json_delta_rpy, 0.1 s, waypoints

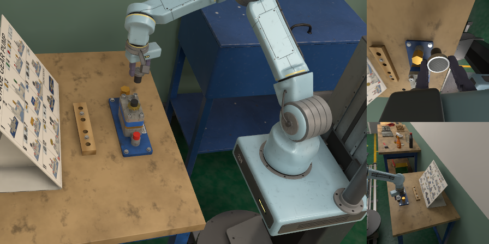R 478 -331 118, 0 0 -100, -96 -26 0, 37. Camera 821 788 1071, -32 -65 -69, -94 28 17

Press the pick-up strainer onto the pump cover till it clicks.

{"arm": {"position": {"x": 38.5, "y": 77.2, "z": 45.0}, "rotation": {"roll": 0.4, "pitch": 0.3, "yaw": -12.0}, "grip": 0.39}}
